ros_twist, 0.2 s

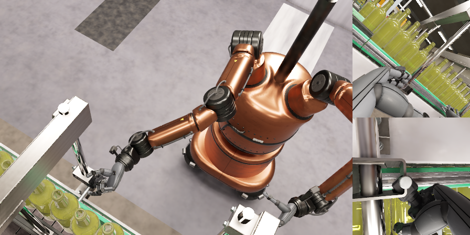R 789 -348 996, 72 -56 42, 70 56 -44, 25, tips 13 13 105, 13 65 105, 5 37 62, -9 34 56. L 569 149 1011, 23 -96 15, -97 -23 1, 81, tips 13 10 103, 18 -89 104, 3 -89 105, -11 -90 102. Camera 1018 -32 2102, -46 -17 -87, -51 85 10

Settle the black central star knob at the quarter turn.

right_twist: {linear: {x: 0.000, y: 0.000, z: 0.000}, angular: {x: 0.00, y: 0.00, z: 0.00}}
right_gripper: {position: 0.018}
right_thumb: {thumb_x: 0.001, thumb_y: 0.017, thumb_z: 0.000}
right_index: {index_x: 0.000, index_y: -0.023, index_z: 0.000}
right_middle: {middle_x: 0.000, middle_y: 0.000, middle_z: 0.000}
right_ring: {ring_x: 0.000, ring_y: 0.000, ring_z: 0.000}
left_twist: {linear: {x: 0.000, y: 0.000, z: 0.000}, angular: {x: 0.00, y: 0.00, z: 0.00}}
left_gripper: {position: 0.081}
left_thumb: {thumb_x: 0.000, thumb_y: 0.000, thumb_z: 0.000}
left_index: {index_x: 0.000, index_y: 0.000, index_z: 0.000}
left_middle: {middle_x: 0.000, middle_y: 0.000, middle_z: 0.000}
left_ring: {ring_x: 0.000, ring_y: 0.000, ring_z: 0.000}
